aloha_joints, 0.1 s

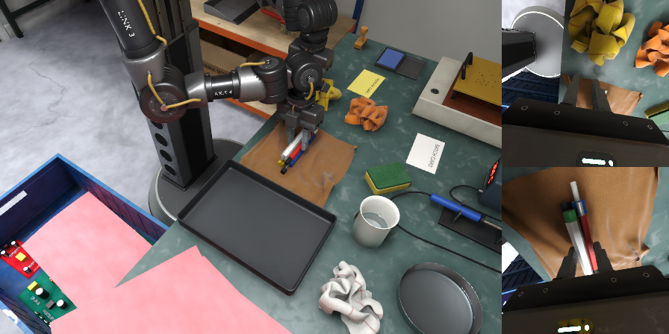R joints 9 3 -47 92 -6 -96 -37, 387 -48 40, 12 -11 -99, 99 -1 12, 32. L joints -1 8 -41 115 14 -110 -63, 320 103 98, 0 0 -100, 100 -1 0, 23. Torso joints 865. Base. Camera 637 -634 741, -35 51 -79, 83 56 0
[-0.024, 0.132, -0.708, 2.008, 0.246, -1.913, -1.098, 0.21, 0.163, 0.048, -0.816, 1.610, -0.097, -1.679, -0.651, 0.29, 0.865, 0.000, 0.000, 0.000]

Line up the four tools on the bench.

[-0.024, 0.132, -0.709, 2.008, 0.246, -1.913, -1.098, 0.21, 0.163, 0.048, -0.817, 1.602, -0.097, -1.672, -0.651, 0.26, 0.865, 0.000, 0.000, 0.000]
